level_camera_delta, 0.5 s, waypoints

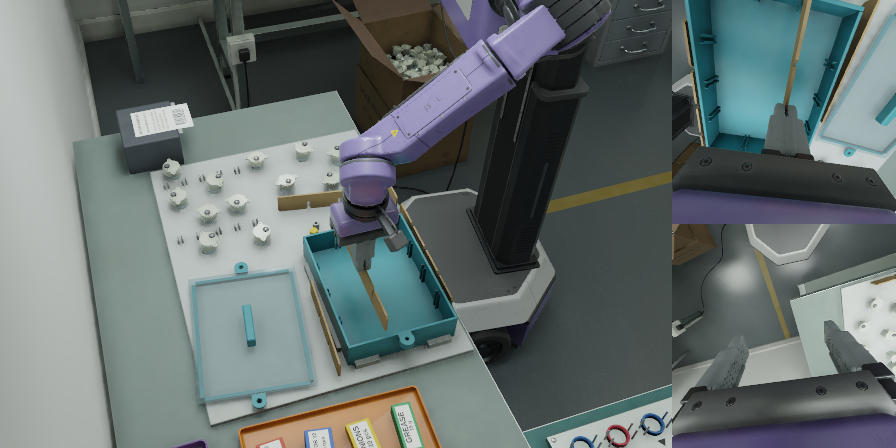R 32 762 1395, 0 100 0, 20 0 -98, 94. L 52 927 785, 0 100 0, -95 0 -32, 2. Base. Camera 1036, 1 73 68, 100 -1 0

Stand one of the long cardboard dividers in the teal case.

R500500500 L501513497500500500498 B500500500
